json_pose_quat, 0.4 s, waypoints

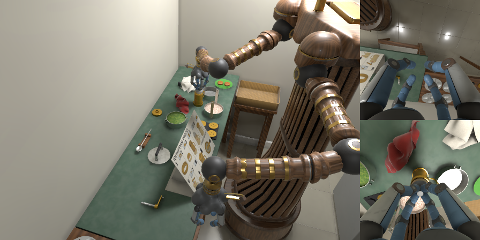R 535 -405 157, 0 0 -100, -96 -29 0, 12, tips 0 -15 178, 15 0 178, 0 17 178, -16 0 179. L 498 721 304, 0 0 -100, -64 77 0, 40, tips 0 30 179, 29 0 179, 0 -30 179, -29 0 179. Base. Camera 575 1267 1246, 5 -76 -65, -100 -7 1
{"right": {"position": [0.535, -0.405, 0.157], "rotation": [0.002, 0.804, -0.595, 0.001], "gripper": 0.012, "thumb": [0.000, -0.015, 0.178], "index": [0.015, 0.000, 0.178], "middle": [0.000, 0.017, 0.178], "ring": [-0.016, 0.000, 0.179]}, "left": {"position": [0.498, 0.721, 0.304], "rotation": [0.001, -0.342, 0.940, 0.001], "gripper": 0.040, "thumb": [0.000, 0.030, 0.179], "index": [0.029, 0.000, 0.179], "middle": [0.000, -0.030, 0.179], "ring": [-0.029, 0.000, 0.179]}, "base": [0.000, 0.000, 0.000]}

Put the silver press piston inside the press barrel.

{"right": {"position": [0.536, -0.406, 0.147], "gripper": 0.000, "thumb": [0.000, -0.006, 0.174], "index": [0.001, 0.000, 0.171], "middle": [-0.001, 0.002, 0.170], "ring": [-0.002, 0.001, 0.171]}, "left": {"index": [0.030, 0.000, 0.179], "middle": [0.000, -0.029, 0.179], "ring": [-0.030, 0.000, 0.179]}}
